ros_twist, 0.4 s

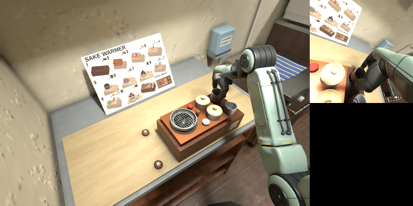R 97 -527 151, 1 0 -100, -4 -100 0, 26, tips 19 25 148, 20 85 150, 8 54 76, -14 51 67. Base. Camera 391 -29 651, -3 -69 -72, -99 11 -7

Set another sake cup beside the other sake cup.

twist: {linear: {x: -0.002, y: -0.001, z: -0.029}, angular: {x: 0.00, y: 0.00, z: 0.00}}
gripper: {position: 0.011}
thumb: {thumb_x: 0.000, thumb_y: 0.000, thumb_z: 0.000}
index: {index_x: 0.000, index_y: 0.000, index_z: 0.000}
middle: {middle_x: 0.000, middle_y: 0.000, middle_z: 0.000}
ring: {ring_x: 0.000, ring_y: 0.000, ring_z: 0.000}
cmd_vel: {linear: {x: 0.000, y: 0.000}, angular: {z: 0.000}}
